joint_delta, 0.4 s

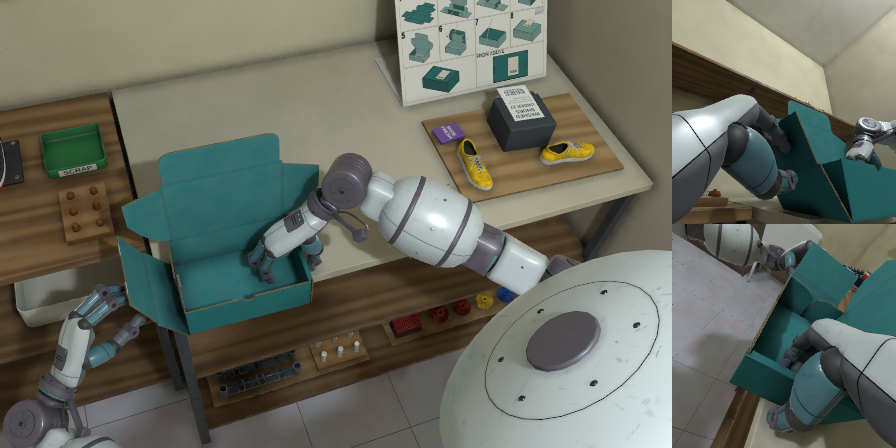R joints 72 24 -53 90 72 -73 -38, 706 36 824, 0 -3 -100, 9 100 -3, 66, tips 21 15 153, 30 100 155, 6 102 155. L joints 34 12 28 78 122 -79 -67, 678 348 875, 42 -90 -15, -42 -5 -91, 30, tips 22 -33 153, 30 -83 154, 6 -83 154. Torso joints 465. Base. Camera -12 283 1995, 54 -26 -80, -35 -94 7

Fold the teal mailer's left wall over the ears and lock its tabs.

R501499493494492495500498t500500500i500498500m500498500 L608558420400469340375501t500500500i500499500m500500500 B500500500
